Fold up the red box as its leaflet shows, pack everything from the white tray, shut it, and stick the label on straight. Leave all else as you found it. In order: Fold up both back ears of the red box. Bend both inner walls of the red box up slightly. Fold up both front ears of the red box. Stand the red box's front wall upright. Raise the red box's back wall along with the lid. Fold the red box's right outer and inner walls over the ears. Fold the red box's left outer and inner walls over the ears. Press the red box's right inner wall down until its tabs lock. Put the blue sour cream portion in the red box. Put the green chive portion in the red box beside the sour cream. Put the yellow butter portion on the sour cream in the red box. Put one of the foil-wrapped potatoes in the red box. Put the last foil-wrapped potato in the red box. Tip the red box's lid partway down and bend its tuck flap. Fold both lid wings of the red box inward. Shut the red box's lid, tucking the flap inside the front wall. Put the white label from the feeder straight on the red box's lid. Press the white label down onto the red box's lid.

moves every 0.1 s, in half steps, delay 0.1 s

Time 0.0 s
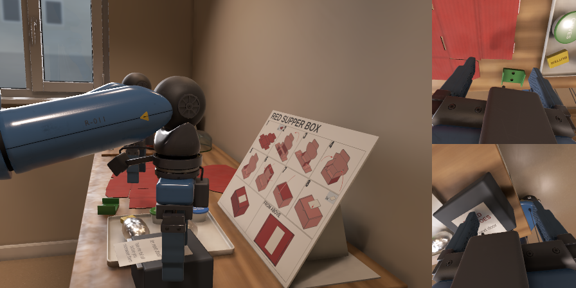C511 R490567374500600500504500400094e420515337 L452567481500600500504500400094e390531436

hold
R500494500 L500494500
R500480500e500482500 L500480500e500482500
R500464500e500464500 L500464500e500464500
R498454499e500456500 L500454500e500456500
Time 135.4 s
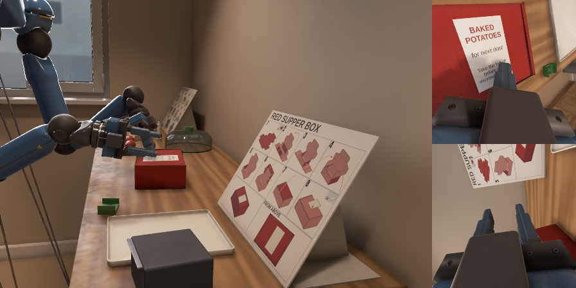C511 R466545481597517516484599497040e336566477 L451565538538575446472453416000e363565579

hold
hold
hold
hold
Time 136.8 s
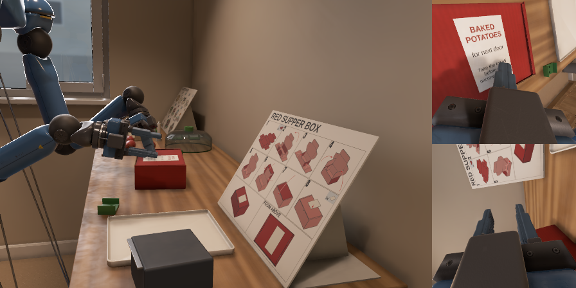C511 R467545481597518516483598497040e336566477 L451563539538575445472453416000e364565579

L510476594509480482500
L511476601509478482500
L514476605510478480500
L515476603510478480500
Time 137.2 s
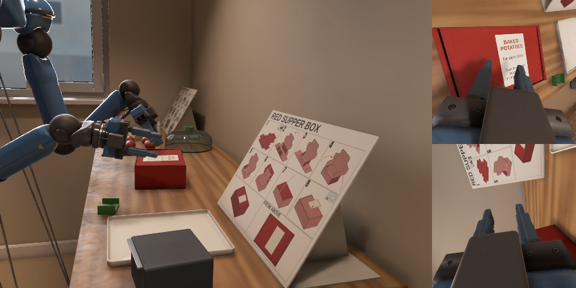C511 R466545481597517516483598497040e336566477 L453557558554572457479461410040e361566582

L513478602510476480500
L514476600510476480500
L511478586508480484500
L508484566507486488500
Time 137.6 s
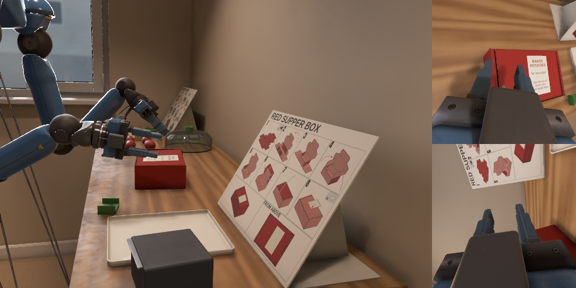C511 R467545481597518516483598497040e336566477 L457552581570565472490470405040e357567585

L505492536505492493500
hold
L502500501
hold
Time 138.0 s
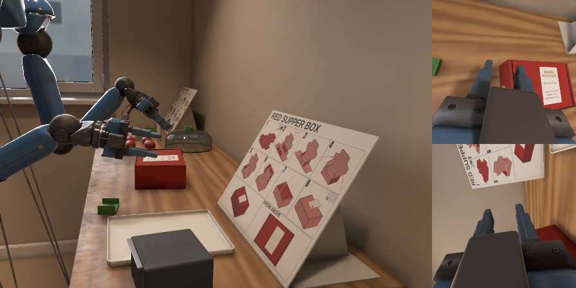C511 R467545481597518516483598497040e336566477 L458550590576562479495474404040e356567587

hold
hold
hold
hold
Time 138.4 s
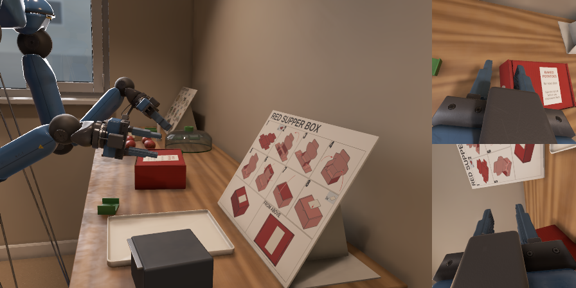C511 R467545481597518516483598497040e336566477 L458550590576562480495474404040e356567587

hold
hold
hold
hold
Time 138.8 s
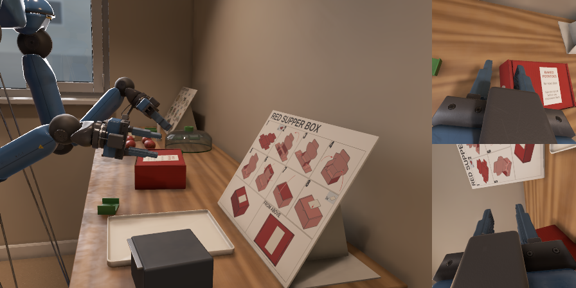C511 R467545481597518516483598497040e336566477 L458550590576562480495474404040e356567587

done
